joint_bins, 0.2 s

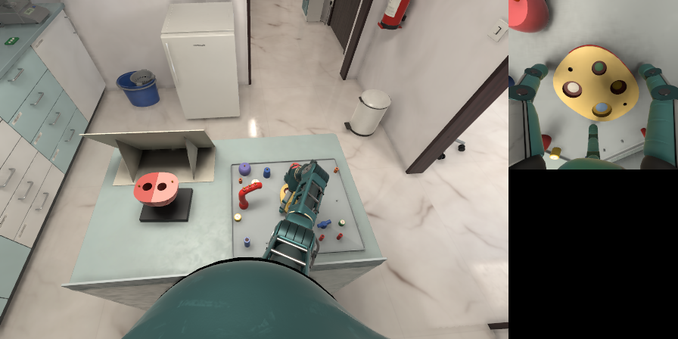R joints 28 32 48 33 -53 124, 555 -204 890, 0 0 -100, -97 -24 0, 148, tips 0 -83 152, 72 41 152, -72 41 153. Torso joints 837. Base. Head -5 54. Camera 102 -6 1722, 58 -5 -81, -9 -100 0

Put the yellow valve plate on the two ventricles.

128 131 116 132 135 122 255 128 128 128 128 128 128 128 128 128 128 128 128 128 128 128
